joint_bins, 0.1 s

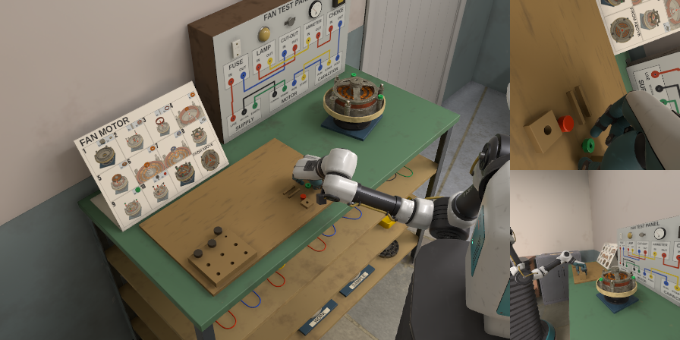R joints 7 21 104 -9 -73 7, 467 -426 27, -3 -43 -90, 98 -17 5, 15, tips 15 26 124, 15 68 125, 6 43 74, -10 40 66, -22 39 60. Torso joints 345. Base. Camera 267 677 1098, 23 -70 -67, -96 -28 -4

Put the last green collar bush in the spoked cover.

128 128 128 128 128 128 30 128 131 128 128 125 127 128 128 128 128 128 128 128 128 128 128 128 128 128
